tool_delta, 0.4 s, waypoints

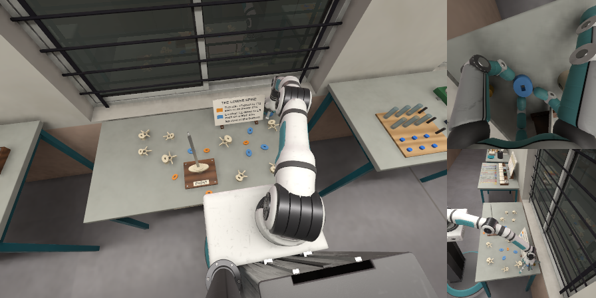R 294 942 766, 0 100 0, -87 0 -49, 46, tips 0 -31 132, 113 -36 129, 18 25 132, -18 25 132, -113 -36 129. Base. Camera 941, 0 88 48, 100 0 0

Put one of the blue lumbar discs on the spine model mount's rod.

R501500502500500500474t500509500i500500500m494492500r505492500l500500500 B500500500
